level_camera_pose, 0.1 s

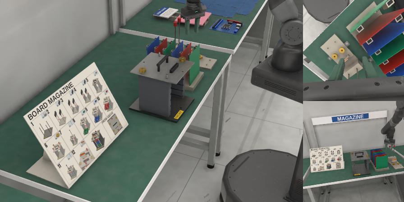R 195 890 1944, 0 100 -1, -86 0 -51, 42. Base. Camera 1906, 0 55 83, 100 0 0
R549722736500600499414500449042 B500500500

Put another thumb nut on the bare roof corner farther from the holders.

R554733744500600500422500437042
